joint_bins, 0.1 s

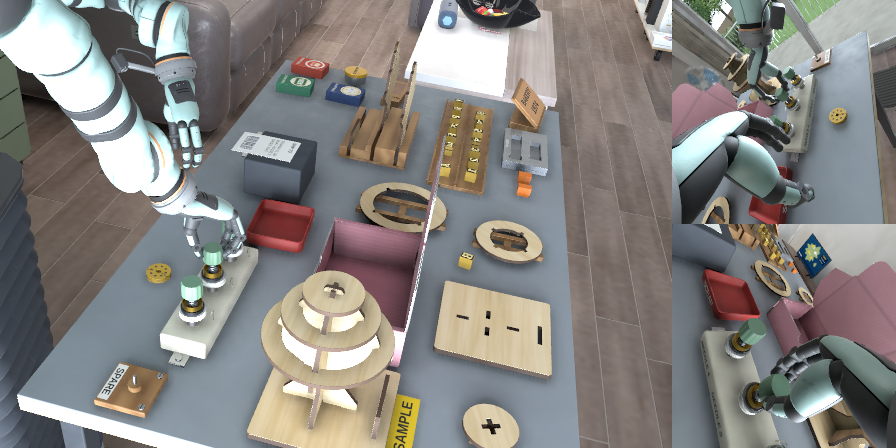R joints 125 35 -141 110 40 -28 134, 504 -87 103, 0 1 -100, 95 32 1, 21, tips 12 22 104, 21 54 106, 5 56 105. L joints 60 60 -53 120 93 -70 30, 432 102 148, 0 0 -100, -51 86 0, 52, tips 13 -7 105, 20 -72 105, 5 -72 105. Torso joints 291. Camera 604 -873 732, 7 81 -58, 99 -2 10

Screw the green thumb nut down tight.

123 124 142 123 175 92 142 19 128 128 128 128 128 128 128 128 128 128 128 128 128 128 128 128 164 128 128 128 128 128 128 128 128 128 128
